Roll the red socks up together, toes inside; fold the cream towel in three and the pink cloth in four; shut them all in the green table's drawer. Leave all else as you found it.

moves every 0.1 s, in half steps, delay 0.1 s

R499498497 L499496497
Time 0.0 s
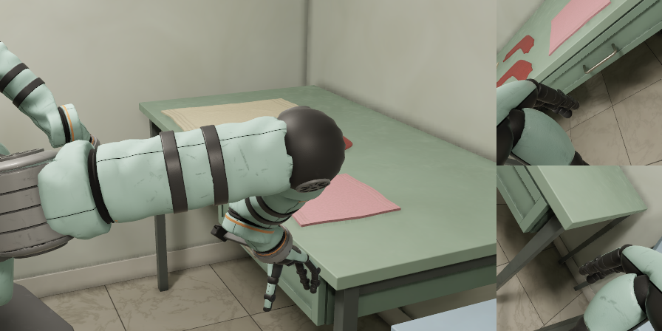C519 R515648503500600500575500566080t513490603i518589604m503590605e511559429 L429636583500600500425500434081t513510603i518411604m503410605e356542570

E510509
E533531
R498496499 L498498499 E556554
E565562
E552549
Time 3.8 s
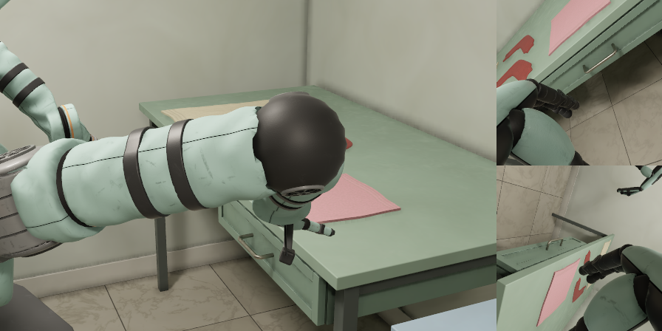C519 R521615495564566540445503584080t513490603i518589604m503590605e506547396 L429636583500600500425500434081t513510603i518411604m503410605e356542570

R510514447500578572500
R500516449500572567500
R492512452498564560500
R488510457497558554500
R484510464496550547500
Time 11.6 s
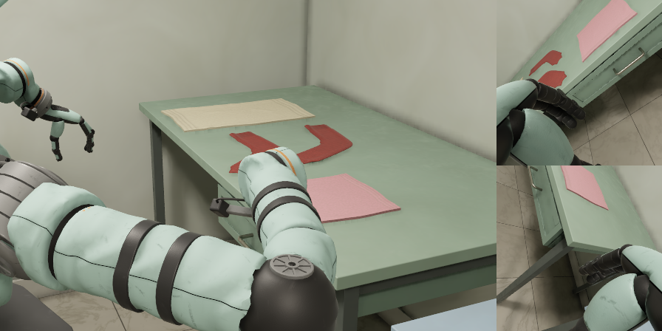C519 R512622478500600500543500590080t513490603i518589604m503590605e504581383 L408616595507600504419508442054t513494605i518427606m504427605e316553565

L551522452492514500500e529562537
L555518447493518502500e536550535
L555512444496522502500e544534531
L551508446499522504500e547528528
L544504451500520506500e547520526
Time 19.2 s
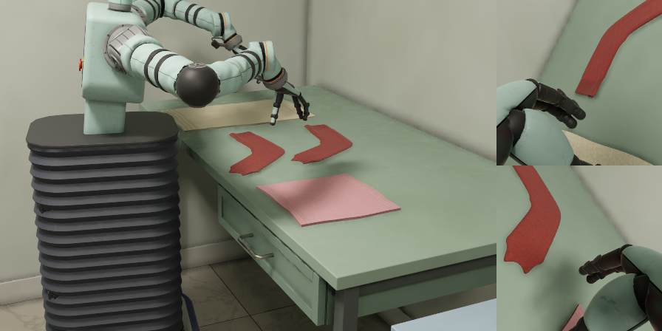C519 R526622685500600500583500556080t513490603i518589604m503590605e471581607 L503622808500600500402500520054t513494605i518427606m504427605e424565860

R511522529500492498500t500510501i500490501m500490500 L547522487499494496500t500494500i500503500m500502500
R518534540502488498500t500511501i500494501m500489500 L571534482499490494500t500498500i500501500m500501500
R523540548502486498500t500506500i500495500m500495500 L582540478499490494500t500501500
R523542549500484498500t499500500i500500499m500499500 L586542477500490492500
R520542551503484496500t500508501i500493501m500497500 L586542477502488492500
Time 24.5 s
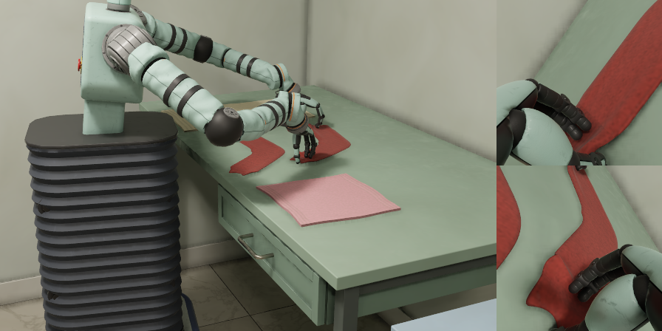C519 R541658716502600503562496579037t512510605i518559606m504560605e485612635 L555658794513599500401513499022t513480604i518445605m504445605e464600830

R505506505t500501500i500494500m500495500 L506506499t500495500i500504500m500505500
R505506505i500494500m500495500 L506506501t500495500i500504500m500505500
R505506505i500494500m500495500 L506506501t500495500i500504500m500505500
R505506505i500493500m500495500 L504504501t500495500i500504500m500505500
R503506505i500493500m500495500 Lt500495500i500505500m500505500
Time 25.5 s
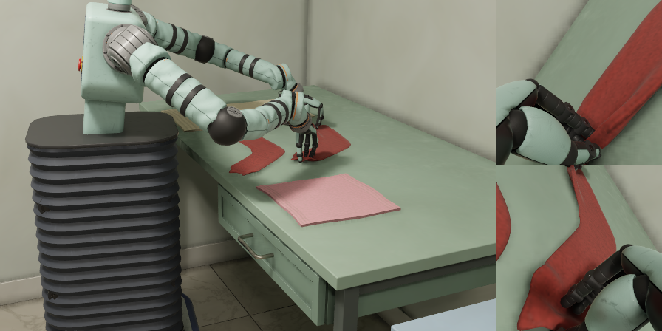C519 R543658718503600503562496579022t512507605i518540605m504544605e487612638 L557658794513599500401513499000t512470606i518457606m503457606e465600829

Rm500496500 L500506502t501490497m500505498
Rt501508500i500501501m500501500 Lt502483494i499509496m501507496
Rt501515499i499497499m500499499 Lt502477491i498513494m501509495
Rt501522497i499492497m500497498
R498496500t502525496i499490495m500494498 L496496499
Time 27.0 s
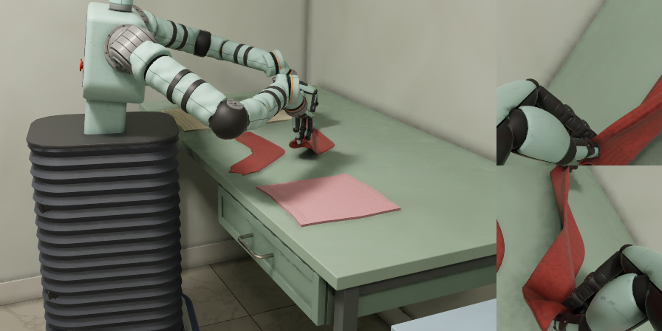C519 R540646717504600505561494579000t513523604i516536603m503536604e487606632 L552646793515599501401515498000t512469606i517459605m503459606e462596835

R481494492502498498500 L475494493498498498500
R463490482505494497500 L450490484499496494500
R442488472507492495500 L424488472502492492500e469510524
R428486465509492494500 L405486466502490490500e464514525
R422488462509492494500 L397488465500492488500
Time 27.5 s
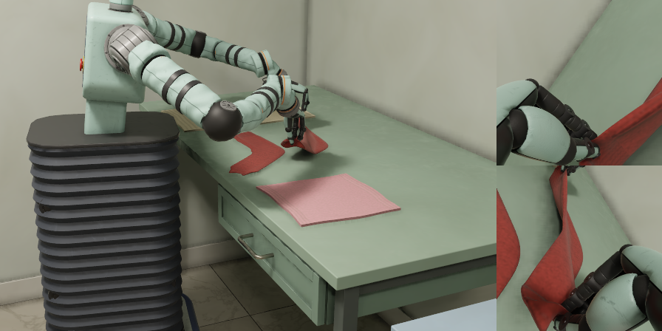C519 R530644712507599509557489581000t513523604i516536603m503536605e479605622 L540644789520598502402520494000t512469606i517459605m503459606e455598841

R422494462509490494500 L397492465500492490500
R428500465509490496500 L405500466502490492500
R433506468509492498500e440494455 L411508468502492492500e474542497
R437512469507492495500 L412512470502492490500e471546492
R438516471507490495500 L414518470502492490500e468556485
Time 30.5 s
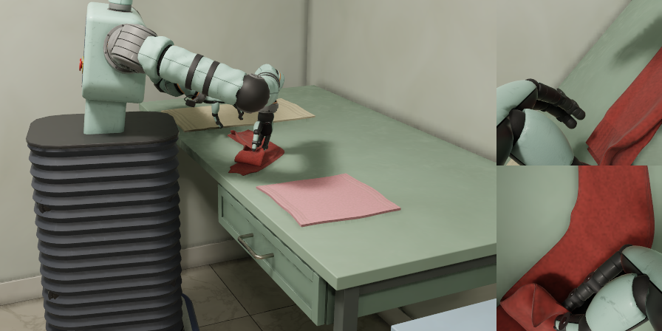C519 R507653714468571437532571563000t513523604i516536603m503535604e501596655 L487646772536593508409537480054t513494604i518427605m503428605e431627835

R500500502
hold
hold
hold
hold
R498494500t501513496i500494497m501500499 L511492504e516484509
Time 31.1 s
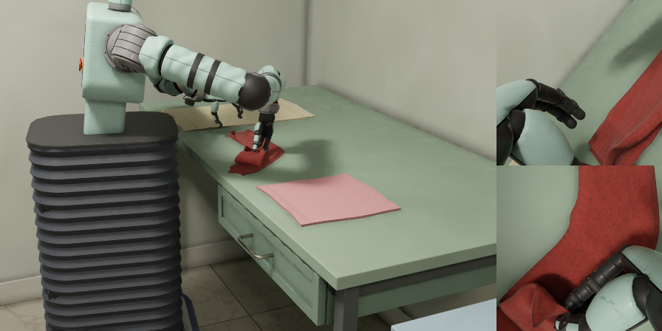C519 R507654715468570436532572562000t513523604i516536603m503535604e502596656 L487646772536593508409537480054t513494604i518427605m503428605e431627835

Rt500501500i502511503m499514503 L524486513e521474517
R498492498t500485501i502533504m498535504 L525482517
R498492498t500478500i501535502m500535501 L520480520
R498490500t500480500i500525500m501523499 L518478522
R498490502i500515498m501513497 L516478522
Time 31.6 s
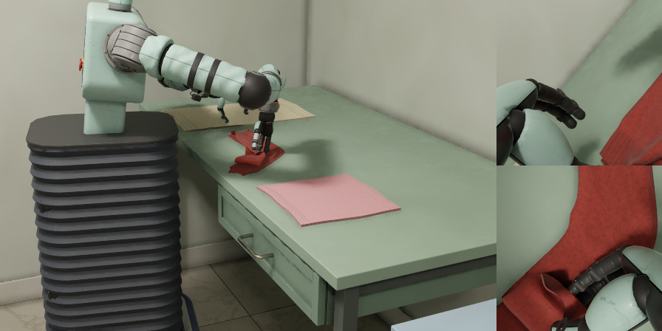C519 R507652715468570436532571562046t513509605i518566607m502568607e502595656 L493642776536593508409537480054t513494604i518427605m503428605e434621839

R500488502m501509498 L517478526
R501486504502500498500m501508498 L518478530
R505484507507500497500m500504500 L516476540e499450536
R504480509507500495500m500500501 L517474548e491440545
R504478511509500496500m500498501 L514474554e481438545
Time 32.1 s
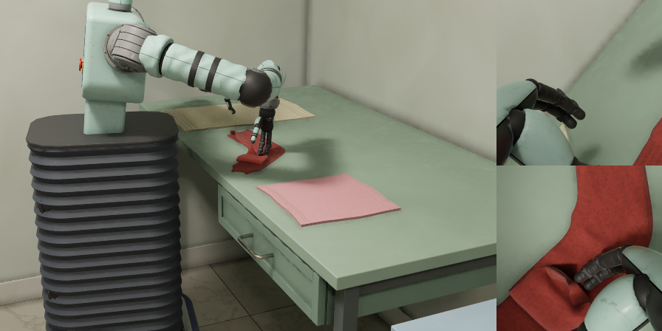C519 R508649716469572438533569564064t513502604i518577605m504579605e502593656 L498637785536593508409537480054t513494604i518427605m503428605e434609848

R504478511511500494500m500498500 L508476559e473434543
R503476507518500491500 L504474572
R500474502525500489500 L497470585
R494478491529500486500e477522444 L484472587501504504500
R485486474534500484500e462532425 L475478583500508510500
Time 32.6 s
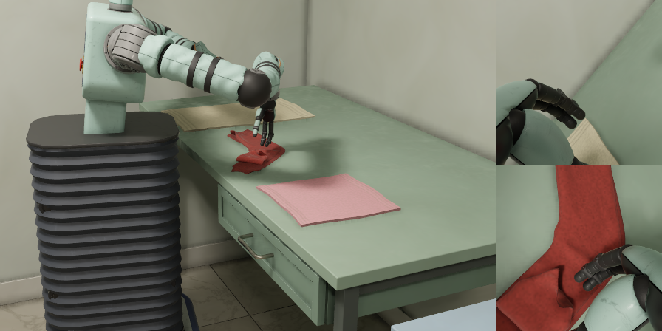C519 R509644719475584452538554575063t513501604i518577605m504577605e500595647 L500630805535593508409536481054t513494604i518427605m503427605e419586861

R470498445538500481500e433538388 L468486579500518520500
R459510418543500478500 L465494574498526532500
R454518405545500479500 L469496573497528536500
R454520407543500478500 L477494571497528534500
R460516425535500480500 L492492562498522528500
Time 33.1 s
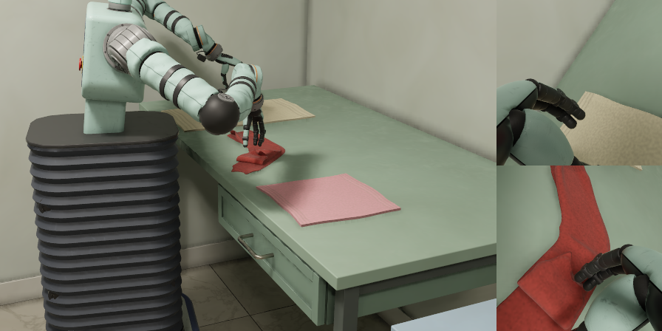C519 R500646702493599488545513588063t513502604i518577605m504577605e470601612 L491629827512599502401512500054t513494604i517427605m503427605e404556860

R472510447525500487500 L501494545498516518500
R485506473513500495500 L503498525498510510500
L500500508
hold
hold
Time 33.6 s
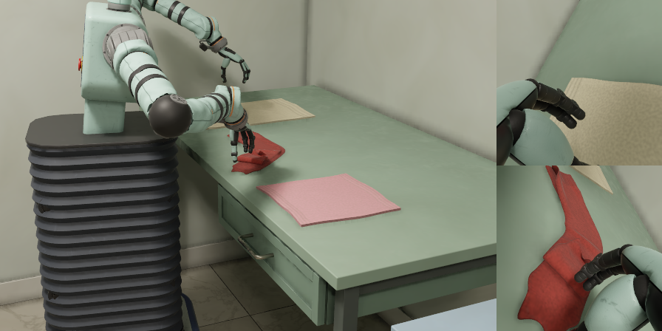C519 R496648693502600504545496589063t513501604i518577605m504577605e457597603 L491628835500600500401500511054t513494604i518427605m503427605e404555860

hold
hold
R498498498 L496498497
R498498498 L496498497
hold
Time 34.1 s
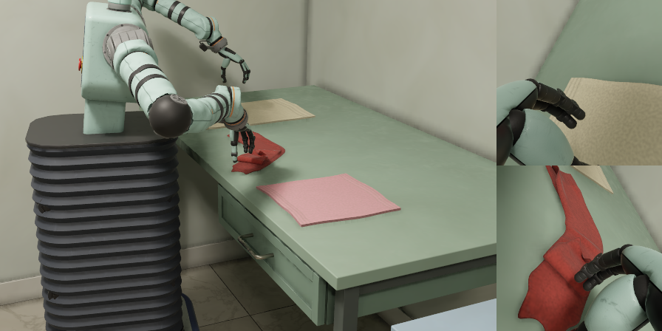C519 R496648693502600504545496589063t513501604i518577605m504577605e457596603 L491628835500600500401500510054t513494604i518427605m503427605e404555860

hold
R501516506t500506500i500494500m500494500
R505536515t500511500i500489500m500489500
R507540518t500504500i500497500m500499500
R507538514i500499500m500499500
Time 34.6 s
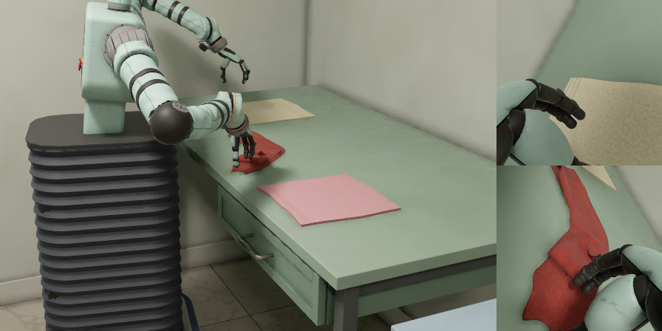C519 R497655695502600504545496589048t513509605i518569605m504570605e458603606 L491628835500600500401500510054t513494604i518427605m503427605e403555860

R503526507t500504500i500497500m500496500
R500514502m500496500
Rt500502500i500498500m500499500
Ri500499500m500499500
Rt501509500i500495500m500497500
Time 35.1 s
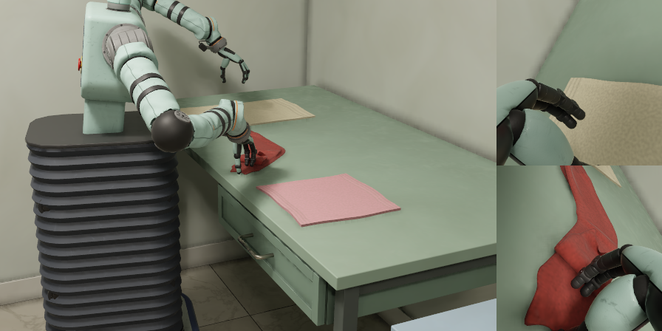C519 R498658696502600503545496589047t512508604i518567605m504569605e458606607 L490628835500600500401500510054t513494604i518427605m503427605e404555860

Rt501515499i499491499m500495499
Rt501519498i499489498m500494499 L498496498
Rt501516498i500493499m500495499
R500506502t501516497i500492498m500494499
R499504504t501512498i500493499m500493500
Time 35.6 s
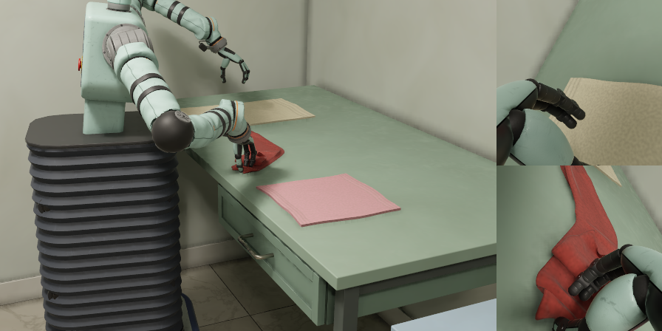C519 R498659697502600503545496589022t513524603i517556604m504561604e458607608 L490628835500600500401500510054t513494604i518427605m503427605e403555860

R499502504i500494499m500494500
R499502504t500506499i500495500m500495500
R500502502t500505499i500495500m500495500
R500502502t500505499i500495499m500496500
R501502504t500505499i500495499m500496500
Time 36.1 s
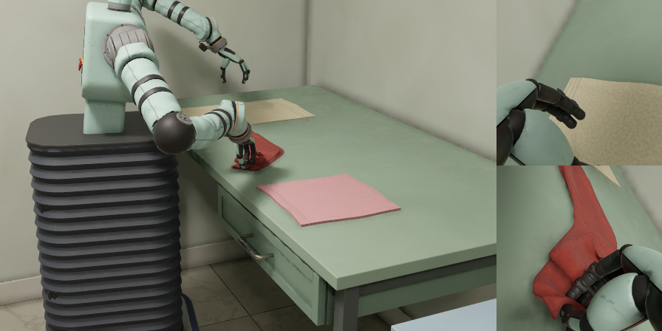C519 R498659698502600504545495589003t514534601i517548603m504552603e458608609 L490628835500600500401500510054t513494604i518427605m503427605e403555860

R501502504t500505499i500495499m500496500
R502500502t500506498
R502502502i500495499m500497500
R501502504t500507498i500494499
R501502504t500508497m500498500
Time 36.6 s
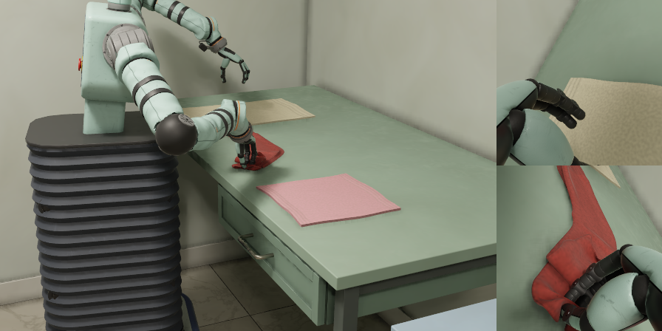C519 R499659700502600504545496589001t514533602i518546603m504548603e460609610 L490628835500600500401500510054t513494604i518427605m503427605e403555860

R501502504t500509497m500498500
R501502504t500510497i499494498m500497500
R502502502
Rt500511496
R500504500i500493497m500497499
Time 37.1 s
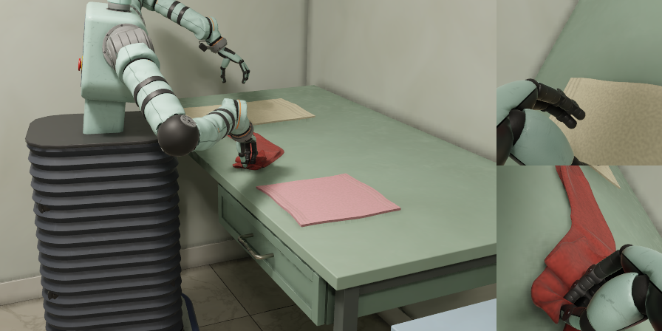C519 R500659701502600504545496589000t514533603i517545604m504546604e461610611 L490628835500600500401500510054t513494604i518427605m503427605e403555860

Ri500492497
hold
R500500500
R502490502
R503474507498500502500t501512496
R504458511496500501500
R505450515493500503500
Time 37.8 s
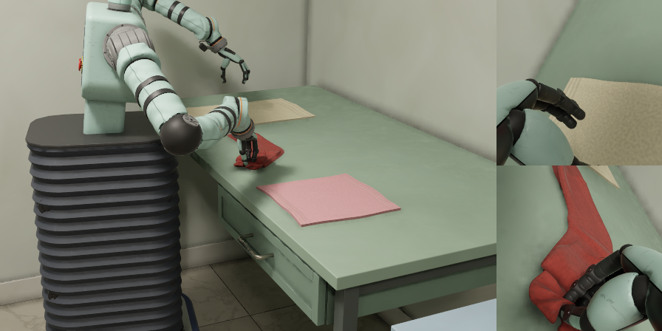C519 R501655702501600503545497589000t514533603i518545604m504545604e464608612 L491628835500600500401500510054t513494604i518427605m503427605e403555860

R508458520486500507500m500497499
R511472525480500510500
R514482529475500513500i499491496
R514488529471500514500i499491497
R514494529471500514500t501512495
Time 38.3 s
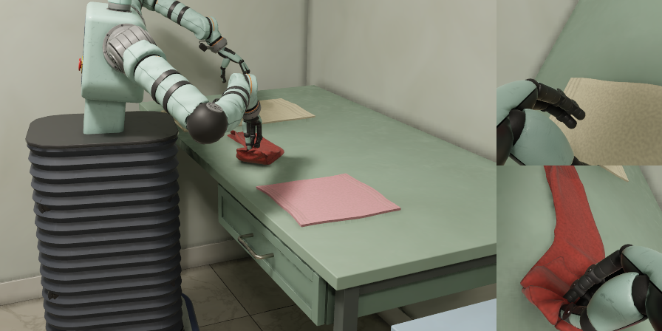C519 R504647708492599485545517588000t514533603i517546604m503545604e482604624 L490628835500600500401500510054t513494604i518427605m503427605e403555860

R512496529471500514500
R511500527471500514500t501513495i500490496
R511504527471500514500
R511508525471500514500
R510512520471500514500m500497499e534490574
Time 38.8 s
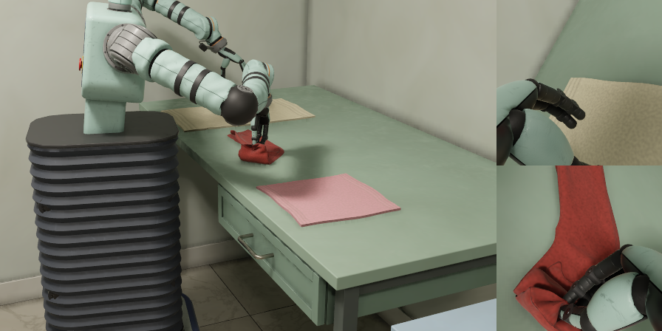C519 R507648715478588458540547578000t514533603i517545605m503544604e497598644 L490628835500600500401500510054t513494604i518427605m503427605e403555860

R510514520471500514500e528494573
R508514520473500513500
R507510516478500510500
R504506509484500507500
R502502502493500505500
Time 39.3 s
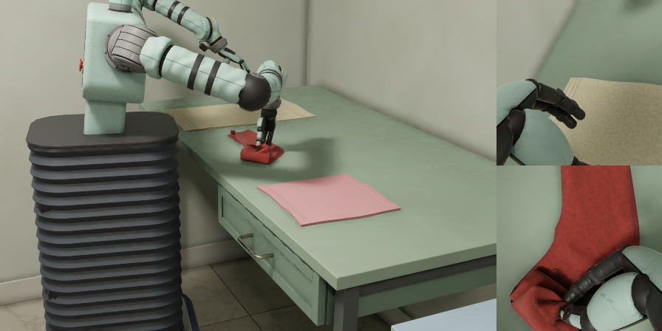C519 R509652720468571438533570563000t514533603i517545605m503544604e503596661 L491628835500600500401500510054t513494604i518427605m503427605e403555860

hold
hold
R496496497
R496494499t500502500i500501501m500508502
R498492500t499480503i501522503m500523504
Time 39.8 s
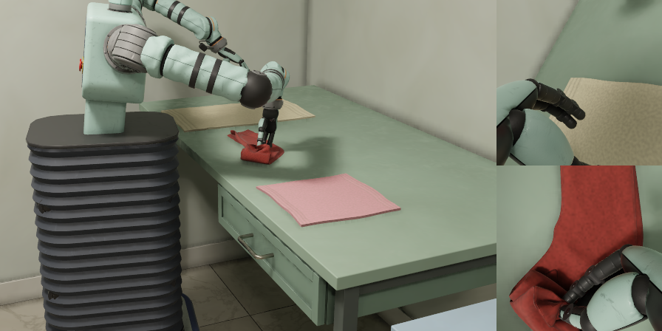C519 R510652720467570436532572562000t514533603i517545605m503544604e503596661 L490628835500600500401500510054t513494604i518427605m503427605e403555860

R498490498t499465501i500532501m500533502
R498490498t499466500i500533499m500531499
R500490500
R502490500
R502488502500500498500
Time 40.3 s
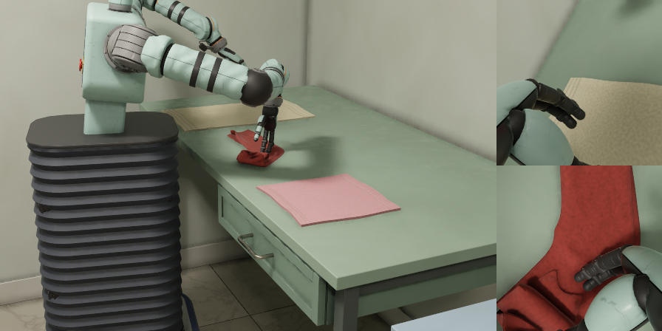C519 R510650720467570436532572562071t512498605i518582606m503582605e503594662 L490628835500600500401500510054t513494604i518427605m503427605e403555860

R503482507505500497500
R504476511509500494500
R506470511516500491500
R504462509522500490500
R498454498534500484500
